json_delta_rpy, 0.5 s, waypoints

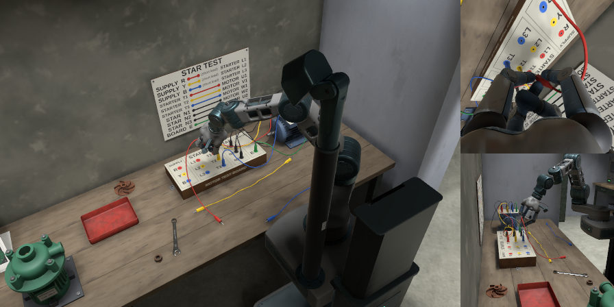R 616 158 951, 49 3 -87, 87 -10 48, 0, tips 0 -18 158, 24 0 160, 0 -24 98, 2 0 146. Base. Camera -532 624 2006, 67 -32 -67, -49 -87 -7

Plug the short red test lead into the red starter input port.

{"arm": {"position": {"x": 37.8, "y": 7.1, "z": -53.5}, "rotation": {"roll": 12.5, "pitch": -3.6, "yaw": -16.8}, "thumb": {"thumb_x": 0.0, "thumb_y": -0.2, "thumb_z": 0.1}, "index": {"index_x": -18.3, "index_y": 2.0, "index_z": -8.3}, "middle": {"middle_x": 0.0, "middle_y": -0.2, "middle_z": -0.2}, "ring": {"ring_x": 9.1, "ring_y": 0.0, "ring_z": -6.3}}}
